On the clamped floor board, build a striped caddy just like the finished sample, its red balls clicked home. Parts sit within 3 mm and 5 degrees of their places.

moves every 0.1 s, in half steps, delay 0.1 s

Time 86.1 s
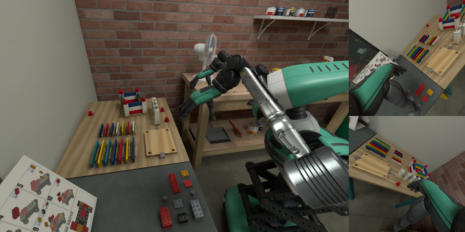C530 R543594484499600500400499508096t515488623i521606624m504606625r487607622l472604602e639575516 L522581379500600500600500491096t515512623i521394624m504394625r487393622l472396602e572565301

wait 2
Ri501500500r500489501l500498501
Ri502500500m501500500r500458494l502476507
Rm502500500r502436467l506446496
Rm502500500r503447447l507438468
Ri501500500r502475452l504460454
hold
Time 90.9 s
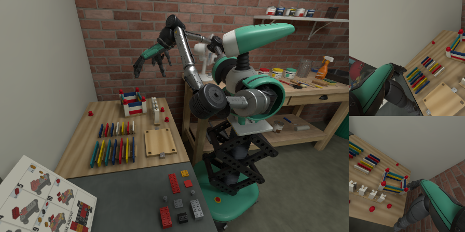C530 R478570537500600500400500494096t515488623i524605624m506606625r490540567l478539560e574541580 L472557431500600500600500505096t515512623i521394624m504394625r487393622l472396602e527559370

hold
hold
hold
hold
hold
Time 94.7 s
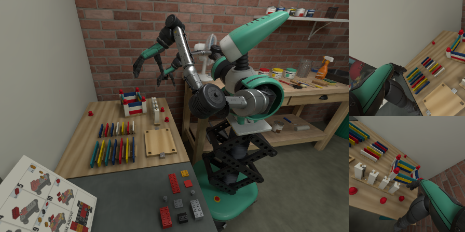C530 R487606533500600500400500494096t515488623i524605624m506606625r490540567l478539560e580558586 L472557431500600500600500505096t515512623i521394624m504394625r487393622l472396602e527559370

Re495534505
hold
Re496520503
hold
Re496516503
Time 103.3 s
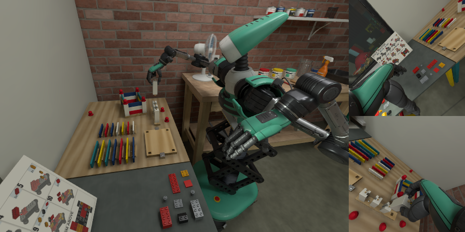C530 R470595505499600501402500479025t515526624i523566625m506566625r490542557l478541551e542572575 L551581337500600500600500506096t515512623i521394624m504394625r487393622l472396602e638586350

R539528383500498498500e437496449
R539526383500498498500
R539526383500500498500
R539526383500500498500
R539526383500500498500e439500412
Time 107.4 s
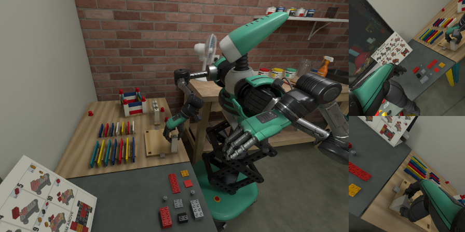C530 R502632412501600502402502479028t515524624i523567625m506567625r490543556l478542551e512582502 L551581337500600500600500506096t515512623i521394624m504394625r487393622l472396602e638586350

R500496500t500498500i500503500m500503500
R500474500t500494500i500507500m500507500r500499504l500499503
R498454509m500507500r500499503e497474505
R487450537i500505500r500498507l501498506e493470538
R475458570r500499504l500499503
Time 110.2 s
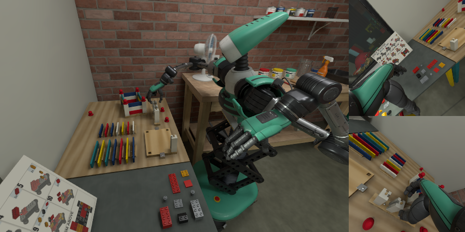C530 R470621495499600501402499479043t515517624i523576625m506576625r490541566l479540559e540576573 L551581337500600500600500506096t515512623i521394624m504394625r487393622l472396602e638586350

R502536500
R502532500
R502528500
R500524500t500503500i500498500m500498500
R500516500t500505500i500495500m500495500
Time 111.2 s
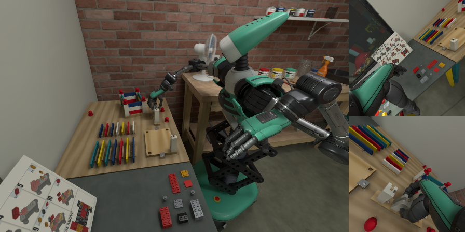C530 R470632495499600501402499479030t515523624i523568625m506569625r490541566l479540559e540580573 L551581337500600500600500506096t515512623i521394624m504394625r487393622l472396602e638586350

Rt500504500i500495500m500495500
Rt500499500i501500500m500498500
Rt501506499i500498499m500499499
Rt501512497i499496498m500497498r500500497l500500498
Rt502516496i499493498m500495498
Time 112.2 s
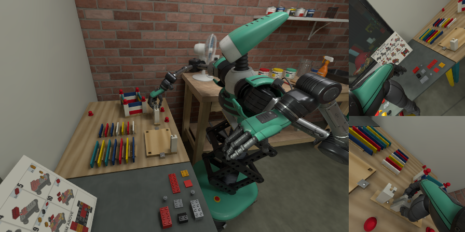C530 R470628495499600501402499479025t515526624i524566625m506566625r490541561l479540555e540578573 L551581337500600500600500506096t515512623i521394624m504394625r487393622l472396602e638586350

R500398498e496462499
R506388487r500501497l500501498e486462490
R514394469500500498500e476466482
R531430437499500496500e461474467
R546468410501500494500r500501498l500501498e448478453
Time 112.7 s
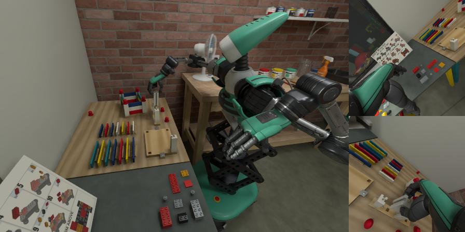C530 R473601491499600500402499479025t515526624i524566625m506566625r490541558l478541553e535569569 L551581337500600500600500506096t515512623i521394624m504394625r487393622l472396602e638586350

R554502398503500493500
R554526400
R548554411501500496500
R541576427
R532588445e474530460
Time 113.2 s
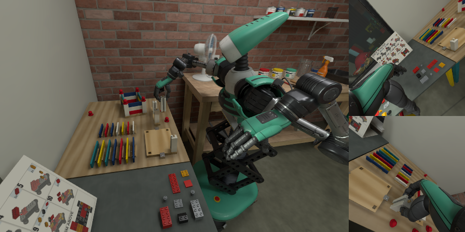C530 R486608465504600502402504480025t515526624i524566625m506566625r490542556l478542551e521571553 L551581337500600500600500506096t515512623i521394624m504394625r487393622l472396602e638586350

R524588463e482530471
R516570475
R511550484
R504522491
hold
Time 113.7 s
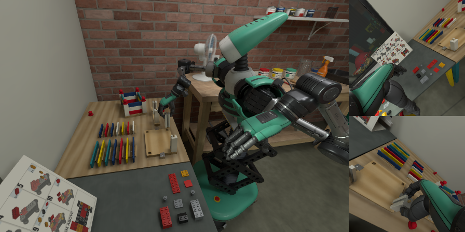C530 R491626457504600502402504479025t515526624i524566625m506566625r490542556l478542551e518576548 L551581337500600500600500506096t515512623i521394624m504394625r487393622l472396602e638586350

hold
hold
hold
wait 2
R500502502500500502500
R501506504501500506500
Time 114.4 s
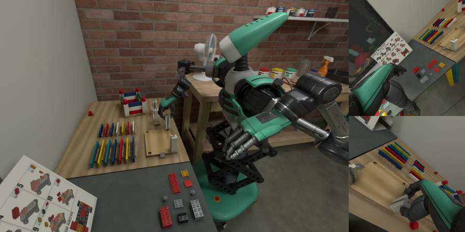C530 R491627457503600502402503479025t515526624i524566625m506566625r490542556l478542551e518577548 L551581337500600500600500506096t515512623i521394624m504394625r487393622l472396602e638586350

R503508504
R500508502502500502500
R500510500
R500510500
R500510500
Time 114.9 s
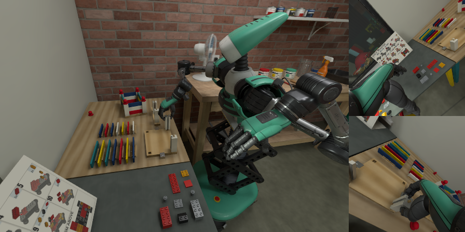C530 R491630457501600503402502479025t515526624i524566625m506566625r490542556l478542551e518578547 L551581337500600500600500506096t515512623i521394624m504394625r487393622l472396602e638586350

R500510500
R502510500
R500510500
R500506500
hold
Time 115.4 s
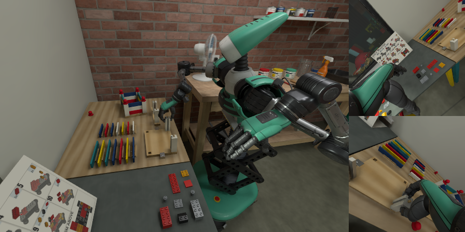C530 R491632457501600503402502479025t515526624i524566625m506566625r490542556l478542551e518579547 L551581337500600500600500506096t515512623i521394624m504394625r487393622l472396602e638586350

hold
Rt501510498i500495499m500495498r500501500
Rt500504500i500498500m500498500
Rt500499500i500501500m500501500r500499500
Rt500499500i500501500r500499500
Rt500498500i500502500m500502500
R500496500t500498500i500503500m500503500
R498472502t500494500i500506500m500507500r500500501l500499501
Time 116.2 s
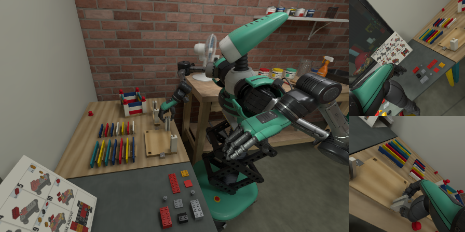C530 R491633457501600503402502479029t515523624i524568625m506568625r490542556l478542551e518580547 L551581337500600500600500506096t515512623i521394624m504394625r487393622l472396602e638586350

R497448507500502500500i500508500m500508500r500499504e501472508
R488446525500520502500l500499504e504470509
R480458544500540502500r500499507e506480511
R471474562498554500500l501499506e508490513
R467484571500560500500e507494513
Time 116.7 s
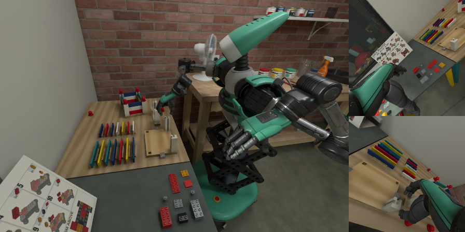C530 R489622463500600502400501494043t515518624i524576625m507576625r490540560l478540554e519574549 L551581337500600500600500506096t515512623i521394624m504394625r487393622l472396602e638586350

R465488574500562502500r500500502l501499504e506496511
R465488574500562502500r500500502e506498509
R467488573500564502500e503484506
R467488573502564502500e503462506
R465486574502562502500e504450501
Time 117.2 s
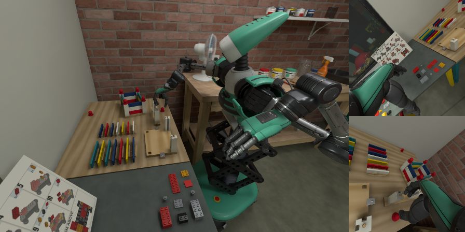C530 R480618482500600500413500550044t515517624i524576625m507576625r491540566l479539559e521572553 L551581337500600500600500506096t515512623i521394624m504394625r487393622l472396602e638586350

R465486574500562502500e506446499
R467488573500562500500e505446495
R467488571500562500500e504448491
R471496562500558502500e501456486
R477508551500548502500e500472488
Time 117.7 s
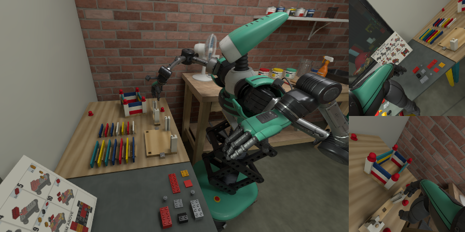C530 R469615504499600500461500592044t515517624i524576625m507576625r490540566l479539559e523556552 L551581337500600500600500506096t515512623i521394624m504394625r487393622l472396602e638586350

R486526533502528502500e497496493
R493536516502510500500e495510497
R497526507e498508500
hold
hold
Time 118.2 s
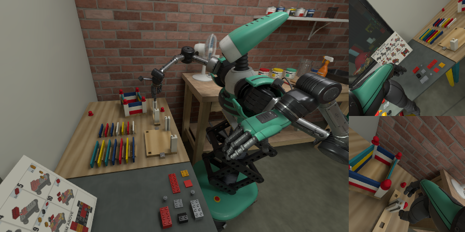C530 R467621510499600501479499598044t515517624i524576625m507576625r490540566l479539559e522557551 L551581337500600500600500506096t515512623i521394624m504394625r487393622l472396602e638586350

hold
hold
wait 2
R500516498500498500500
R500530498500496500500
R502534498
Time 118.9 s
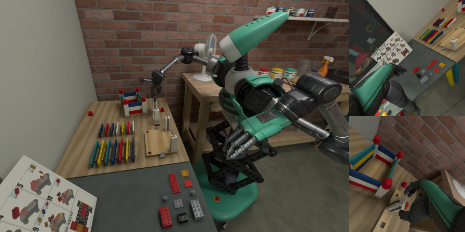C530 R467623510499600501478499597044t515517624i524576625m507576625r490540566l479539559e522557551 L551581337500600500600500506096t515512623i521394624m504394625r487393622l472396602e638586350

R502530500
R500528500
R500526500t500503500i500497500m500497500
R500516500t500505500i500495500m500495500
Rt500505500i500495500m500495500
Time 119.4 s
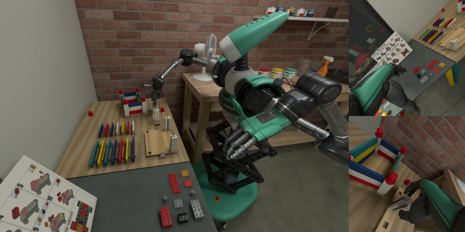C530 R467632510499600501477499597039t515519624i524574625m507574625r490540566l479539559e521561551 L551581337500600500600500506096t515512623i521394624m504394625r487393622l472396602e638586350

R500500500t500505500i500495500m500495500
Rt500504500i500495500m500495500
Rt500504500i500495500m500495500
Rt500504500i500495500m500495500
Rt500505500i500495500m500495500
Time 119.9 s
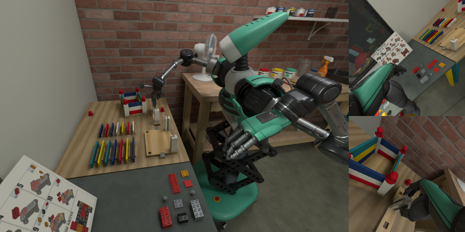C530 R466632510499600501477499597027t515525625i524567626m507567626r490540566l479539559e521561551 L551581337500600500600500506096t515512623i521394624m504394625r487393622l472396602e638586350

Rt500502499i500499499m500499499
Rt501508498i499497499m500497499r500500499l500500499
Rt501514496i499495498m499495497r500500497l500500497
Rt501515496i499493498m499494497l501500497
Ri499492498m499493497r500500497
R502494500m500493498r500500497l501501498
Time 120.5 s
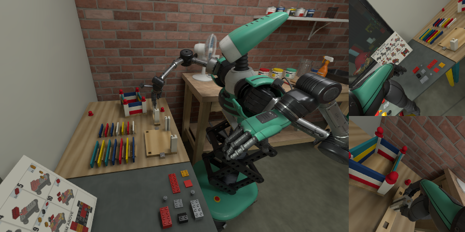C530 R466632510499600501477499597024t515527624i524566625m506566625r491540563l479539557e521561551 L551581337500600500600500506096t515512623i521394624m504394625r487393622l472396602e638586350

R500472500l500500498
R497446496498498500500r499500497l500500498e506470499
R494428479500490500500r499500497l500500498e502464489
R488426458500480500500e496468478
R480452439500460498500r500501498l500501498
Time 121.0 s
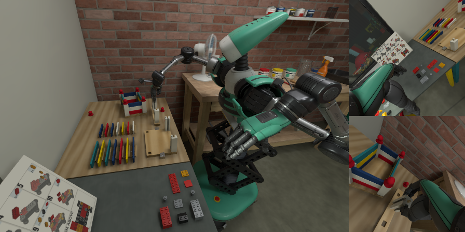C530 R466620506499600500472499596023t515527624i524566625m506566625r490540559l479540554e521555549 L551581337500600500600500506096t515512623i521394624m504394625r487393622l472396602e638586350

R474480428500444498500
R474502417500438498500
R477510409498436498500r500501499l500501499e486498468
R483516408498436498500e486502468
R488516413498436500500e490506479
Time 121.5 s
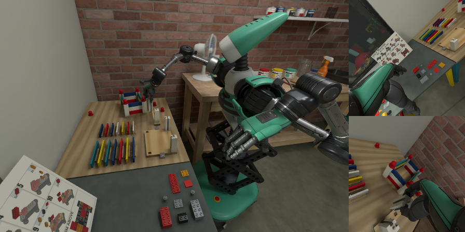C530 R459617485501600500427501568023t515527624i524565625m506566625r490541557l478541552e518554540 L551581337500600500600500506096t515512623i521394624m504394625r487393622l472396602e638586350

R495516418498436500500r500501499l500501499e491510483
R500514423498434498500e494508489
R504514424498434498500e494510491
R508514423496436499500e494510489
R509516429498440498500
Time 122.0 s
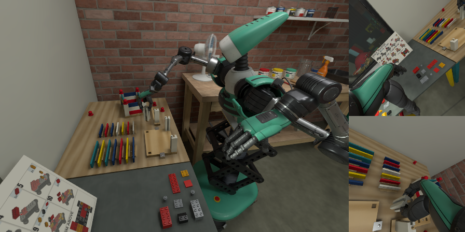C530 R459620465503600501402502520023t515527624i524565625m506566625r490542556l478542551e516555537 L551581337500600500600500506096t515512623i521394624m504394625r487393622l472396602e638586350

R507516438498446500500
R506526456498462500500
R504530477498482500500
R500522492498494498500
hold
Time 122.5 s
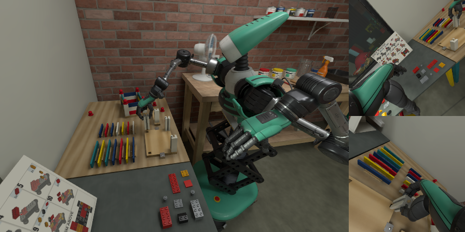C530 R461626451503600502402503480023t515527624i524565625m506566625r490542556l478542551e514560533 L551581337500600500600500506096t515512623i521394624m504394625r487393622l472396602e638586350

R500500500498500500500
hold
hold
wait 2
R502500502500500502500
R504502501501498504500
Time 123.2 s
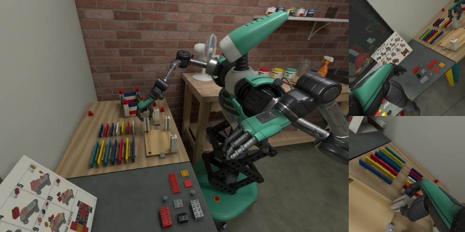C530 R460627450503600501402504479023t515527624i524565625m506566625r490542556l478542551e514560534 L551581337500600500600500506096t515512623i521394624m504394625r487393622l472396602e638586350

R502506502
R502508502498500502500
R500510500
R500510500500500500500
R500510500
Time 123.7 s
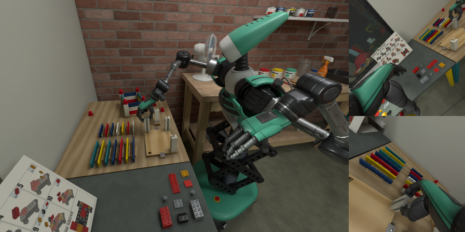C530 R461629451501600500402501478023t515527624i524565625m506566625r490542556l478542551e514561534 L551581337500600500600500506096t515512623i521394624m504394625r487393622l472396602e638586350

R502510500
R502510500
R500508500
R500506500
hold
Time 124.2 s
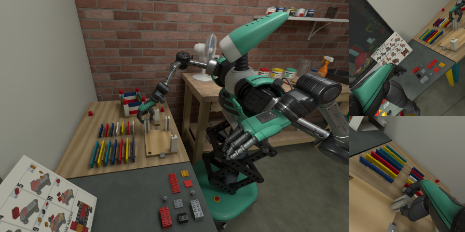C530 R461632450501600501402501478023t515527624i524565625m506566625r490542556l478542551e513563534 L551581337500600500600500506096t515512623i521394624m504394625r487393622l472396602e638586350

hold
Rt500507499i500496499m500497499
Rt501500500i500499500m500499500
Rt500499500i500501500m500501500
Rt500499500i500502500m500502500
Rt500498500i500503500m500503500
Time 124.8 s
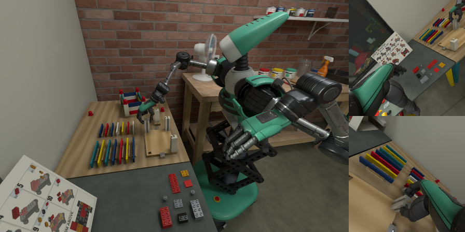C530 R461632450501600501402501478026t515525624i524567625m506567625r490542556l478542551e513563534 L551581337500600500600500506096t515512623i521394624m504394625r487393622l472396602e638586350

R500494500t500498500i500503500m500503500e502488500
R500472500t500492500i500508500m500508500r500500503l500498503
R498450502500498500500t500493500r500499504l500499503
R496450513500482500500m500506500r500497505l501498506
R494462522500462500500r500499506l500500504
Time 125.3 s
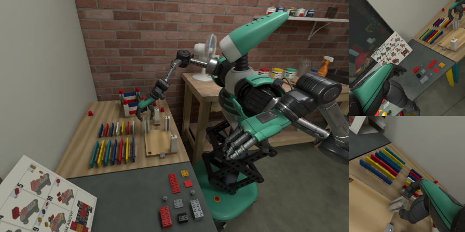C530 R461625451501600501403501476041t515518624i524575625m506575625r490541559l478541553e514560534 L551581337500600500600500506096t515512623i521394624m504394625r487393622l472396602e638586350

R491476528500448500500
R491486530498442500500r500501503l500500502
R496492535498440500500r500500502e519514547
R505492538498438500500e521516547
R516494542500438500500l500500501
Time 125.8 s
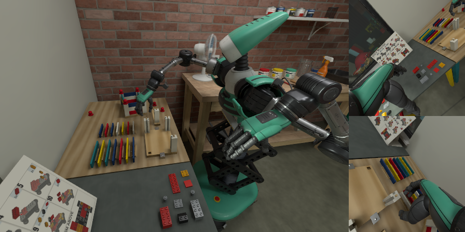C530 R459620459500600501427501432044t515517624i524576625m506576625r490540565l478540558e519561547 L551581337500600500600500506096t515512623i521394624m504394625r487393622l472396602e638586350

R525494546500438500500r500500501
R529494547500438500500
R533494547500438500500l501499501
R533494545500438498500
R533494545500440498500e508516513
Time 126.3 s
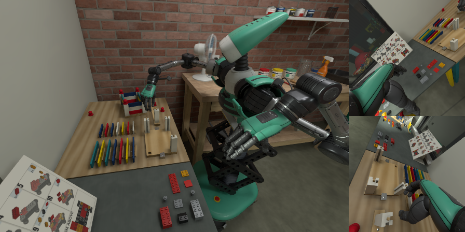C530 R466618471498600501477501403044t515517624i524576625m506576625r490540566l478540559e524568558 L551581337500600500600500506096t515512623i521394624m504394625r487393622l472396602e638586350

R530498541500442498500e505510507
R527502536500448498500e503510504
R519514527502464498500
R511520516502482500500
R505516507502492500500
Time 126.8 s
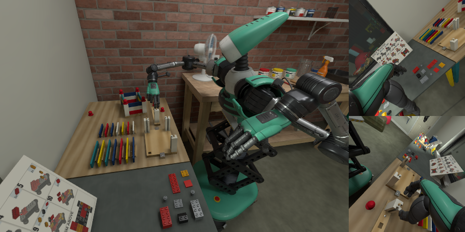C530 R473620480498600500521500402044t515517624i524576625m506576625r490540566l479539559e526572560 L551581337500600500600500506096t515512623i521394624m504394625r487393622l472396602e638586350

hold
hold
hold
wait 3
R500514500500502498500
R500530500
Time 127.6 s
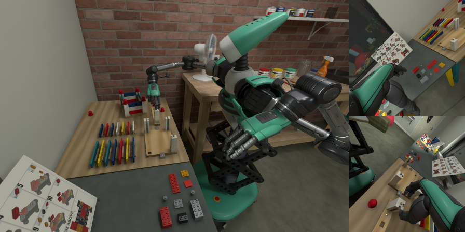C530 R473621481499600500522501402044t515517624i524576625m506576625r490540566l479539559e526573560 L551581337500600500600500506096t515512623i521394624m504394625r487393622l472396602e638586350

R500536500
R500530500
R502528500
R502526502t500503500i500497500m500497500
R500516500t500505500i500495500m500495500
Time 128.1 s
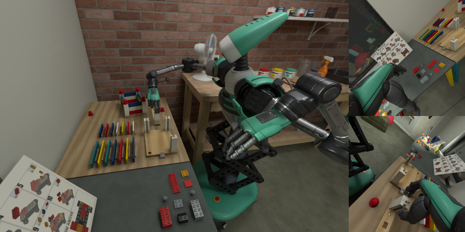C530 R473630481500600500522500402044t515517624i524576625m506576625r490540566l479539559e526577560 L551581337500600500600500506096t515512623i521394624m504394625r487393622l472396602e638586350

R500506500m500495500
Rt500504500i500495500m500495500
Rt500504500i500495500m500495500
Rt500504500i500495500m500495500
Rt500504500i500495500m500495500
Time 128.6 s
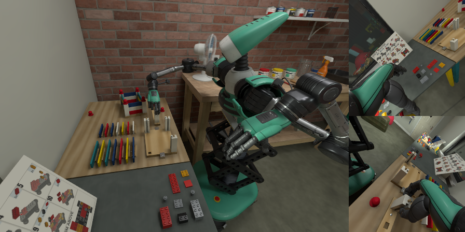C530 R473632481500600500521500402031t515523624i524569625m506570625r490540566l479539559e526577560 L551581337500600500600500506096t515512623i521394624m504394625r487393622l472396602e638586350

Rt500504500i500495500m500495500
Rt500501500i500499500m500499500
Rt501506499i499498499m500498499r500500499l500500499
Rt502512497i499496498m500496498r500500497l500500497
Rt502515496i499493498m500494497
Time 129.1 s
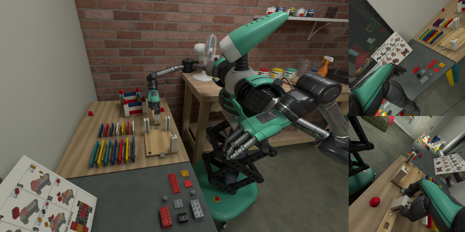C530 R473632481500600500521500402026t515525625i524566625m506566625r490540566l479539559e526577560 L551581337500600500600500506096t515512623i521394624m504394625r487393622l472396602e638586350

Rr500500497l501500497
R500496500t501509498i499494499m499495499r500500497l501501498
R500472500l501501498
R500444500r500500497l500500498e500474502
R500416500t500509498m500495498r500500497l500500498e498462498
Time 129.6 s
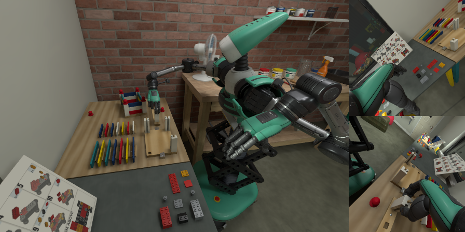C530 R473628481499600500521500402024t515526624i524566625m506565626r491540561l479540555e526575560 L551581337500600500600500506096t515512623i521394624m504394625r487393622l472396602e638586350

R500394498e500460498
R497382496t500510498r499501497l500501498e497458493
R498384488500502498500e496458489
R498412466500516498500e490462481
R497450442500534500500r500501499l500501499
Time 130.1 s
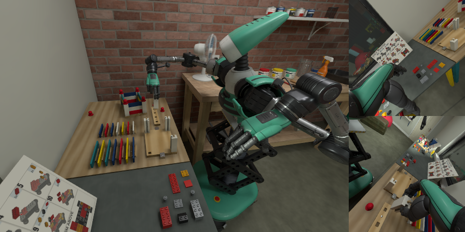C530 R473599479500600500519500402024t515526624i524565625m506565625r490541557l479541552e525564558 L551581337500600500600500506096t515512623i521394624m504394625r487393622l472396602e638586350

R497492419502550500500
R496522405502558500500
R497538399500560500500t501512497i499494498m500495498r500501499e481478463
R496544395498562500500t501514497i499493498m500494498e478466449
R496546395500562502500t501515496r500501499
